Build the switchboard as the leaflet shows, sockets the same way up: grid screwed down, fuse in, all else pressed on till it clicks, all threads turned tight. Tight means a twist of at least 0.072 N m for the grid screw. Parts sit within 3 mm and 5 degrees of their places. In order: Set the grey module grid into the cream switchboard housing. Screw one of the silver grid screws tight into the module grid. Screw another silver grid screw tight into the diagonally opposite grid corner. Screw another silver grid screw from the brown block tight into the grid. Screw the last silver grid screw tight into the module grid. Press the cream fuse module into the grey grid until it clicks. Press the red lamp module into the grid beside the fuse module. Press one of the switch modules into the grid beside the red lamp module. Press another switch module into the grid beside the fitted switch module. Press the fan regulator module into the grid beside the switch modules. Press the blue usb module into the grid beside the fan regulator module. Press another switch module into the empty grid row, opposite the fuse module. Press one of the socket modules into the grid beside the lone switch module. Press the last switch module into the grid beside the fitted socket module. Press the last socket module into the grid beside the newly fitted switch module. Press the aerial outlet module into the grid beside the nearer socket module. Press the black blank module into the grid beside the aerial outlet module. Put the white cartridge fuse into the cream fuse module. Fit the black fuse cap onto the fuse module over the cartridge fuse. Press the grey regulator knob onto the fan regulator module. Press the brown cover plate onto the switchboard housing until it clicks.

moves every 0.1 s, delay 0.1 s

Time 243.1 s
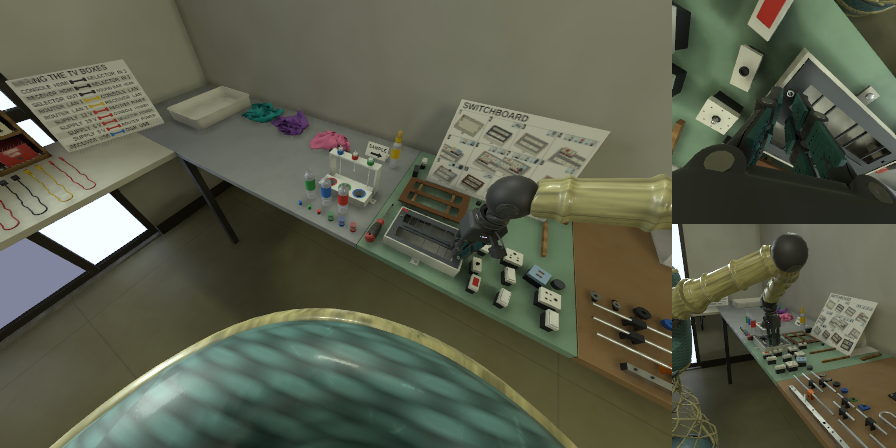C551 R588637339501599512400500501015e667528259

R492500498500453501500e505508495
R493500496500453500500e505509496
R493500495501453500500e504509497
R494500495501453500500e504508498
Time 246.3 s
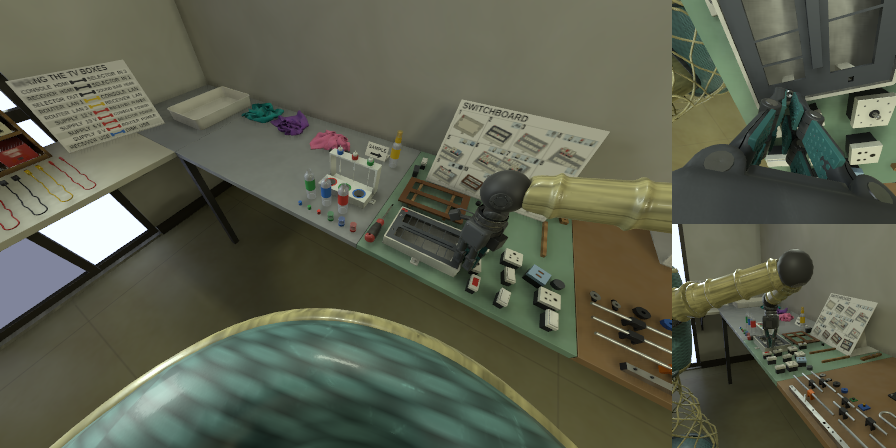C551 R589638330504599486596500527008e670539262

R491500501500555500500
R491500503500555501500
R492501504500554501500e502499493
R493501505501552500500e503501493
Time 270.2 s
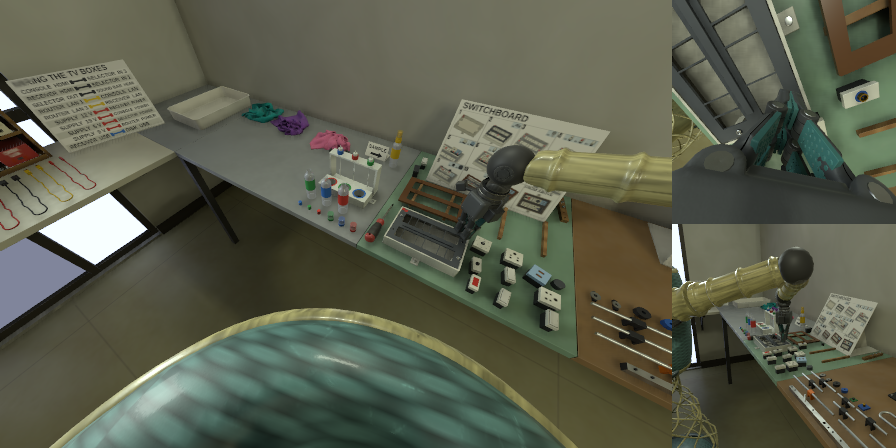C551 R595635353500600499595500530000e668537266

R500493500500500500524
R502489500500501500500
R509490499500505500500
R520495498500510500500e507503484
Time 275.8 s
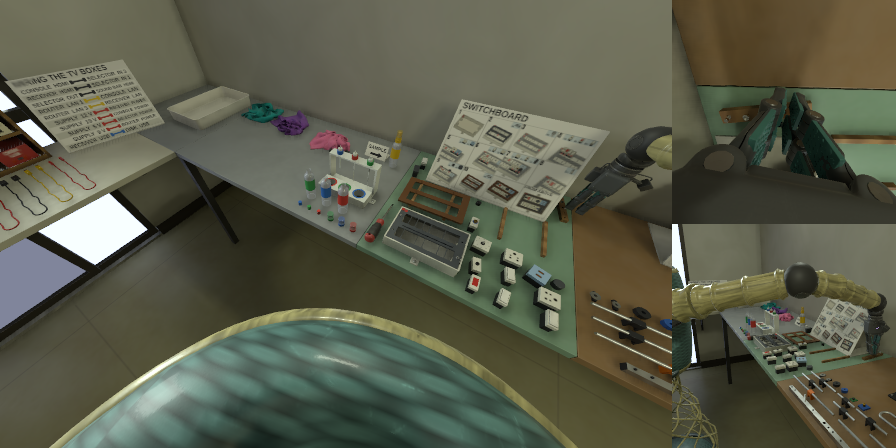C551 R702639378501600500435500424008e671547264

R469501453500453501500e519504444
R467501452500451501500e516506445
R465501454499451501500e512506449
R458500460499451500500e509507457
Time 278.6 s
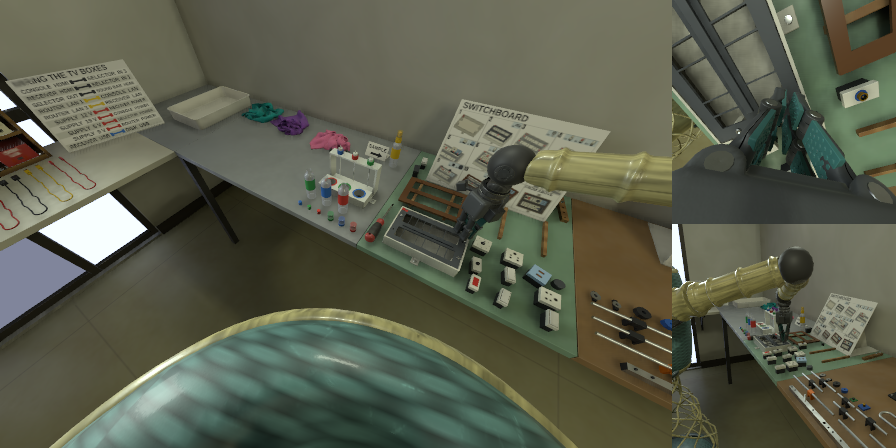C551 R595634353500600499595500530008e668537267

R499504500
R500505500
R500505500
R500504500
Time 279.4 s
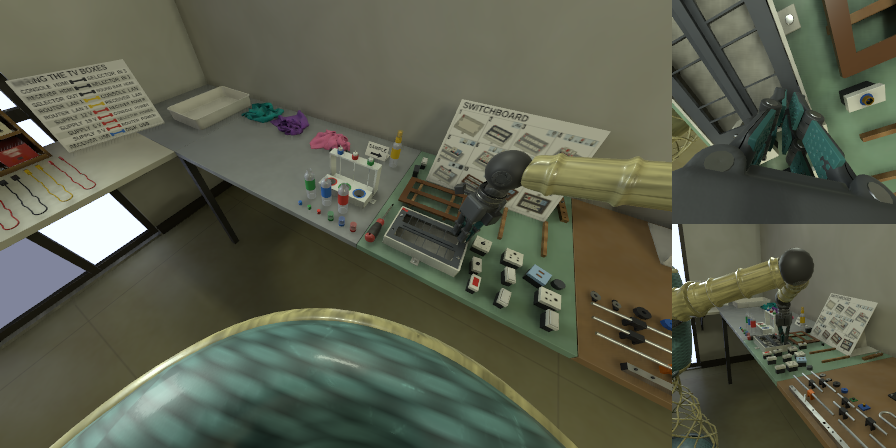C551 R595637353500600500595500530008e668538267

R500500500500500499510
R500500500500500499507
hold
hold
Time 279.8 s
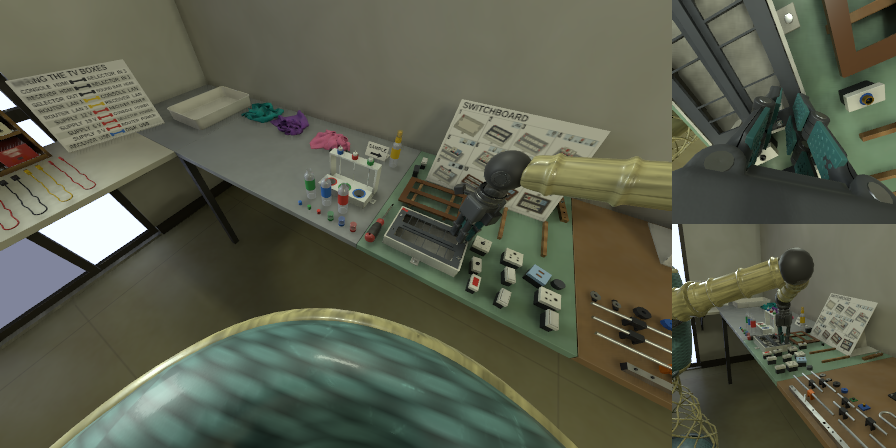C551 R595637353500600500595500530015e668537267

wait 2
R499498500
R500493499
R501489497499498500500
R504491491496491499500e502501496
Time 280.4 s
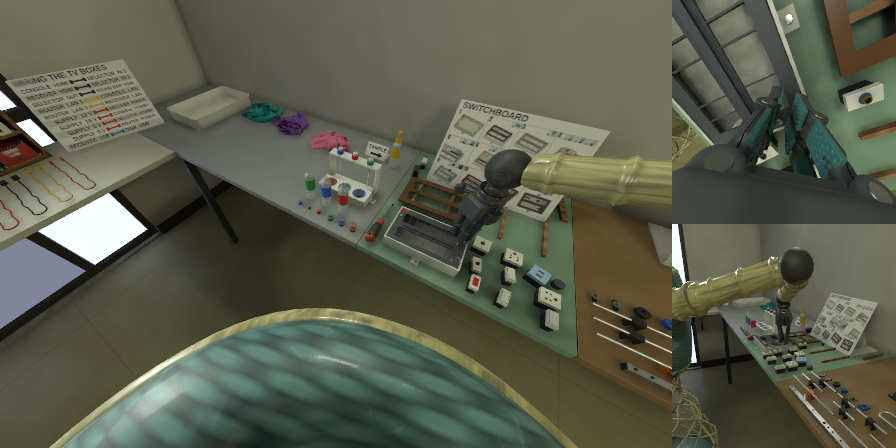C551 R595635352500600500595500530015e668536266

R507495484493485497500
R509500481492483496500
R508503483493484496500
R504508489495489498500
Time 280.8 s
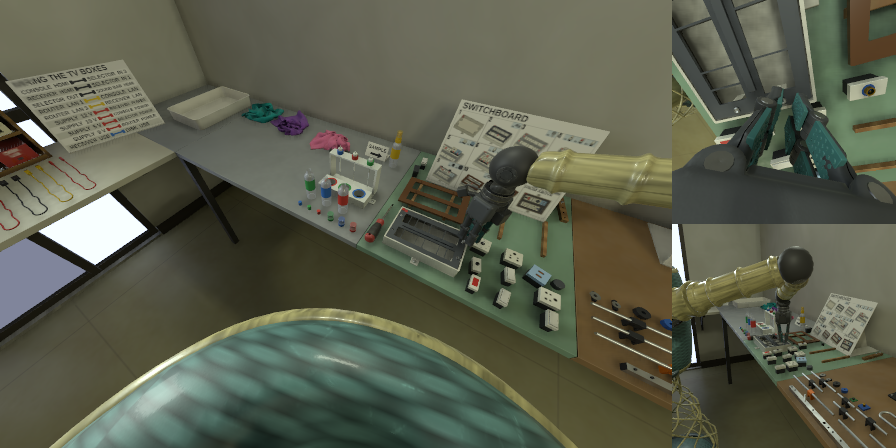C551 R598634346505599491587500550015e668536265

R501510496
R500507500
hold
hold
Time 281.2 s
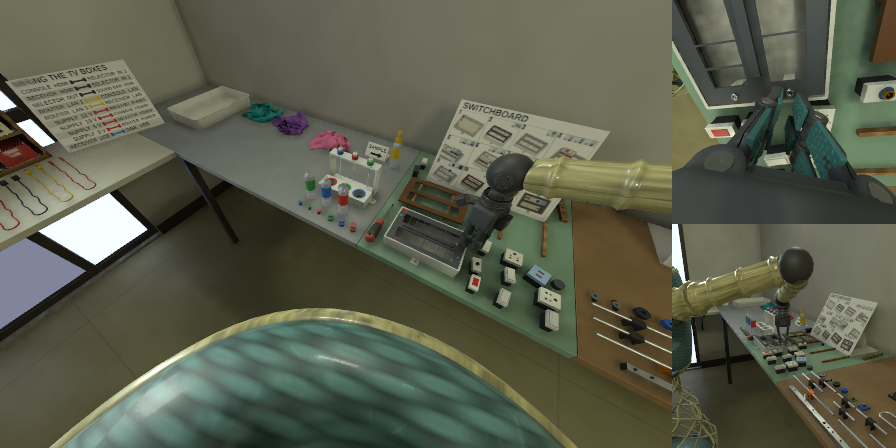C551 R599637344507599488583501555015e668537266

R499500500500500499485
R500500500
R500500500500500500500
hold
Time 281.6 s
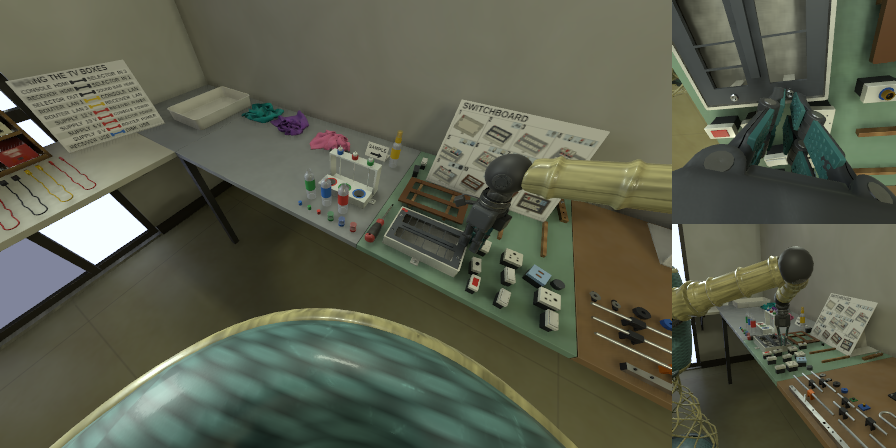C551 R599637344508599488583500556008e668537266

R499500500500504500500
R496500499500523500500e501501499
R493501498500543500500e501501499
R491501499500553500500e500499499
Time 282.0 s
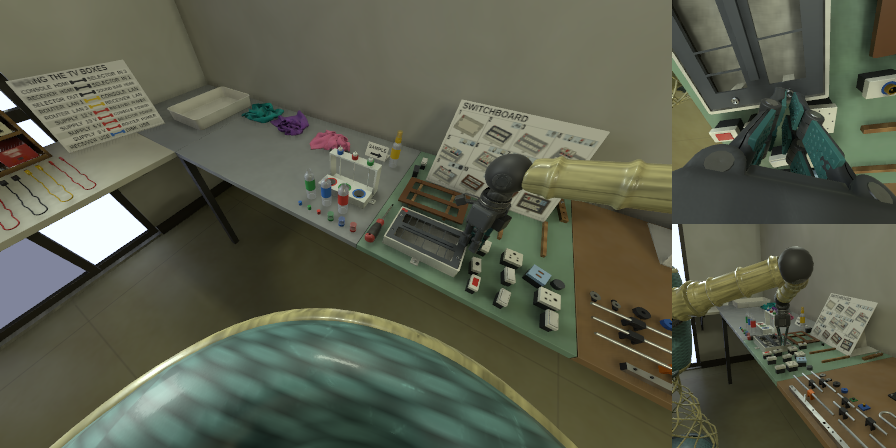C551 R598637344505599487594500535008e668537266

R491501500500555499500e500498498
R491501502501555499500e500498497
R492501504501555500500e500496496
R493501506500554500500e500495496
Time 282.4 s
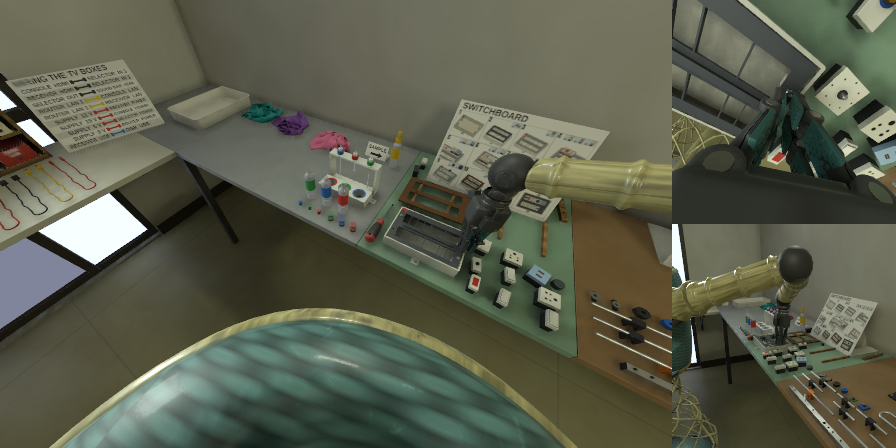C551 R594638344495599488590499457008e668536265

R494501507500553500500e499495497
R496501508500552500500e499494496
R497501508501551500500e499492496
R499501508501550500500e497490497
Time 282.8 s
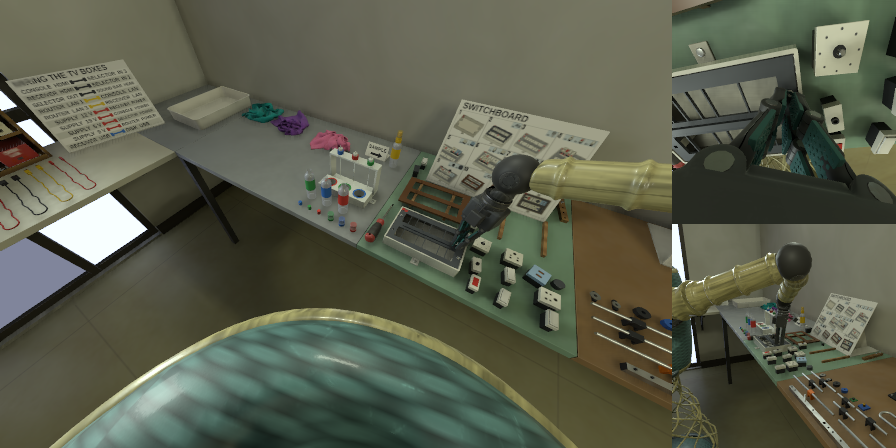C551 R592637347488599495534499406008e668533263

R500501508500549500500e497490498
R502501508500549500500e496490499
R503501507500548499500e495488500
R504501506500548499500e494487502
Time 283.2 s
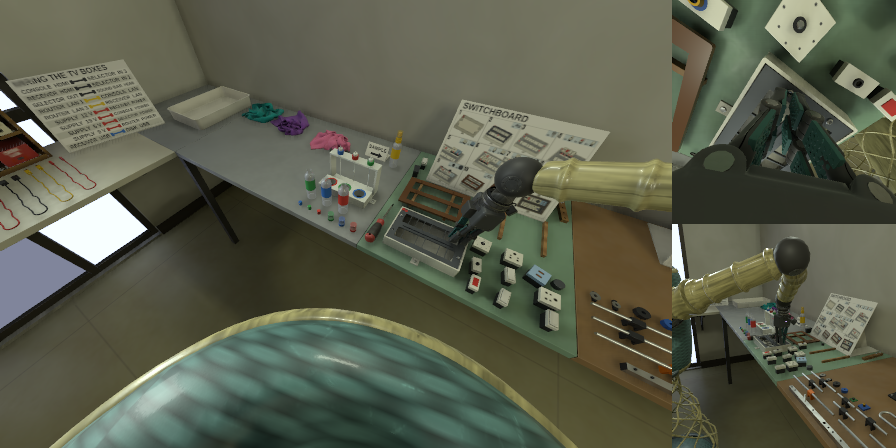C551 R592638350488599505462500407008e666528263

R505501506500548500500e493486502
R506501504500548500500e492484503
R507501503500548499500e491485504
R507501502500548499500e490485506
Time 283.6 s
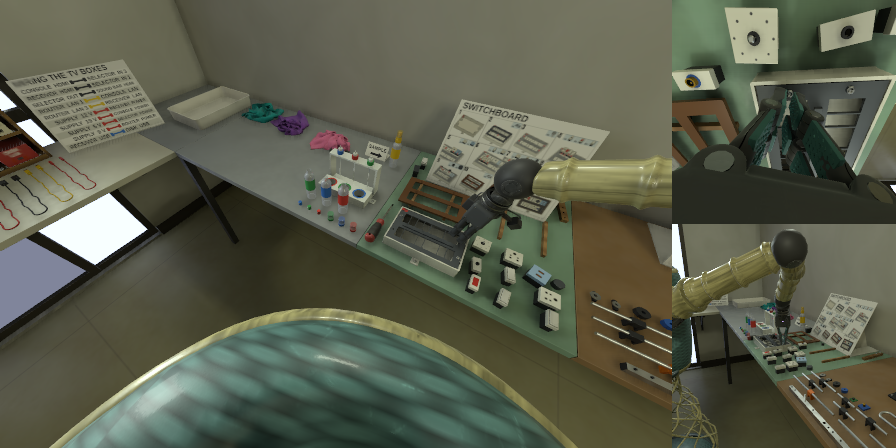C551 R594638352494599511411500454008e663522264

R507501500500548500500e489485507
R507501499500548500500e489485508
R507501497499548500500e489486508
R507501496499548500500e488486508
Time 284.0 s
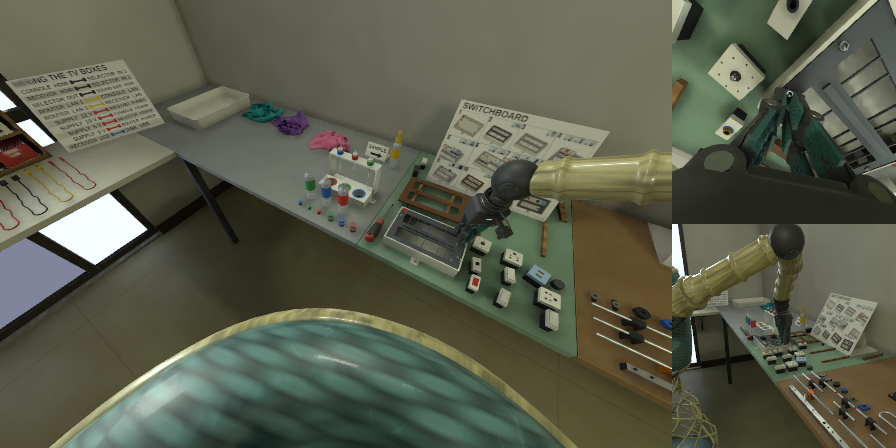C551 R597638353503599513403500524008e658516267

R506501494500549500500e487487509
R505501493500550499500e488487509
R504501492500551499500e488488510
R502501491499553500500e487488510
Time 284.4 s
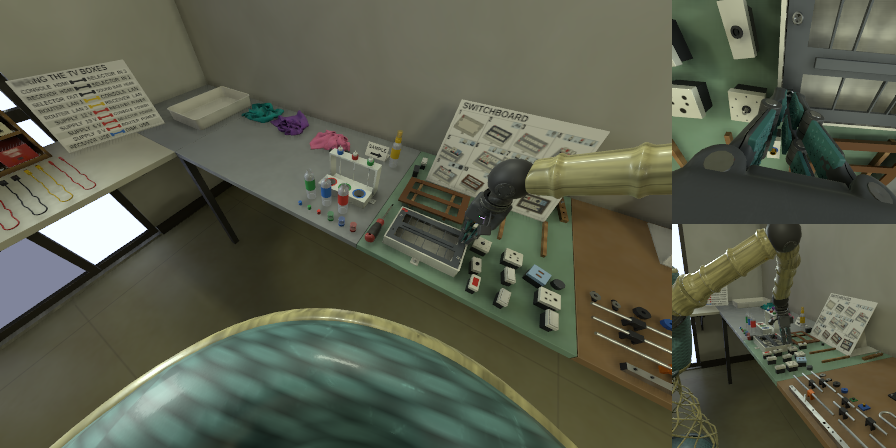C551 R600638351511599507444500583008e653510270

R500501490499556500500e487488510
R499501490500557500500e487489509
R497502490500557500500e487489509
R495502491500556500500e487489508
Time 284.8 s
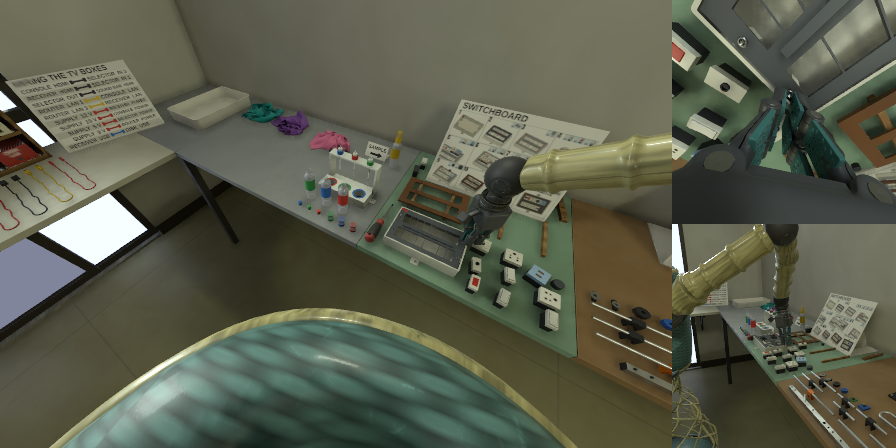C551 R601638347513599497523500597008e648505273

R496501494500538500500e491493506
R497501498499516500500e496498504
hold
R499501500500500500500
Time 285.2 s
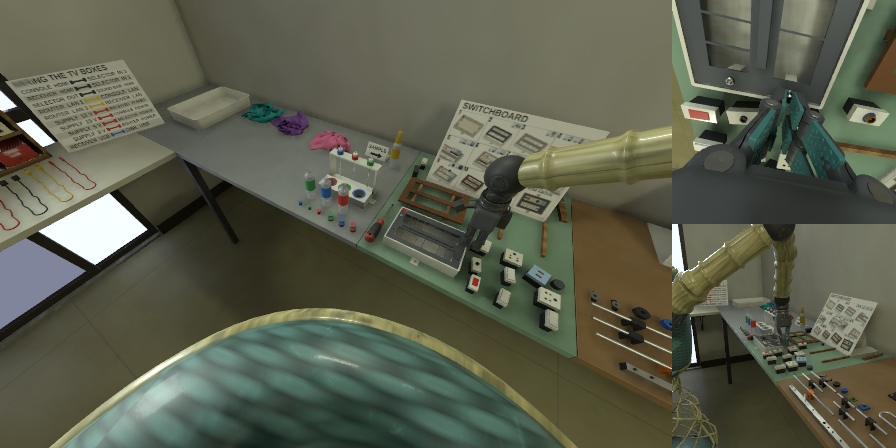C551 R600638345511599491563500578008e646503274

hold
R499502500500500500510
R499502500500500500507
hold
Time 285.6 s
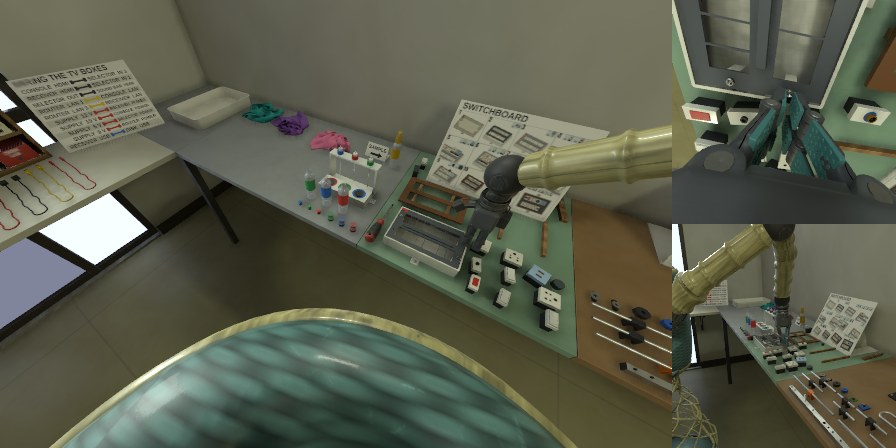C551 R600638345511599491563500578015e646503275

hold
R499501500500498500500
R501500503500480500500e505505498
R502499506500458500500
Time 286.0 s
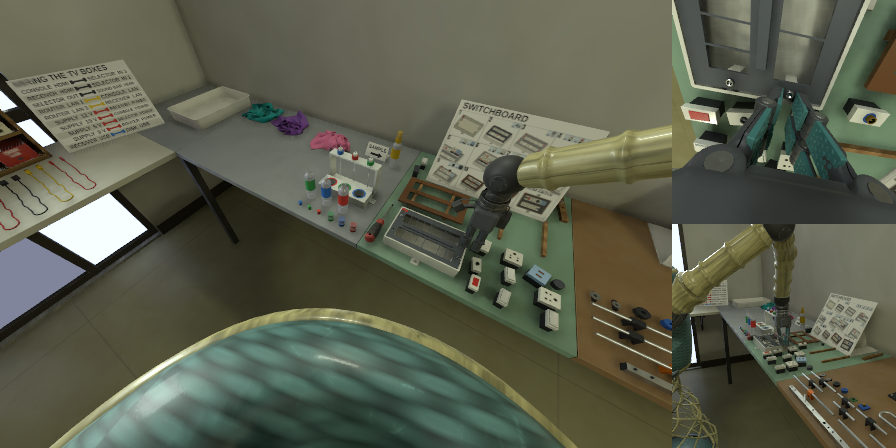C551 R600638346512599493554500584015e647504274

R502499508499446501500e513512493
R501499509499444500500e515514492
R500500508500445500500e514513491
R497500508500446500500e512511491
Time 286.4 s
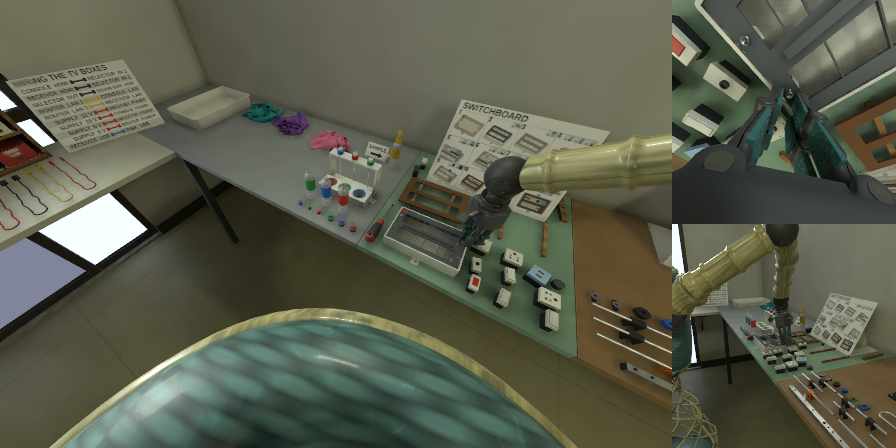C551 R601637349513599502476501597015e652509271

R496500507500448500500e512512492
R495500507500450500500e512513492
R494500506500451500500e512513492
R493500504500451500500e511513492
